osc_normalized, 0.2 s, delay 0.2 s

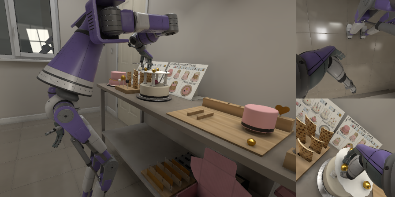R 434 102 1015, 0 -1 -100, 100 6 0, 28, tips 14 25 124, 24 68 125, 6 68 125, -10 42 58. L -192 225 534, -69 -61 -40, -40 -14 91, 96, tips 15 12 123, 21 -106 124, 4 -106 125, -13 -107 122. Base. Camera -232 -890 1079, 56 79 -24, 82 -57 6

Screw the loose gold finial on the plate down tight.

[-0.002, 0.000, -0.002, 0.006, 0.006, 0.559, 0.39, 0.000, 0.000, 0.000, 0.000, 0.000, 0.000, 0.000, 0.000, 0.000, 0.000, -0.004, 0.018, 0.000, 0.000, 0.000, 0.000, 0.000, 0.000, -1.00, 0.000, 0.000, 0.000, 0.000, 0.000, 0.000, 0.000, 0.000, 0.000, 0.000, 0.000, 0.000, 0.000, 0.000, 0.000]
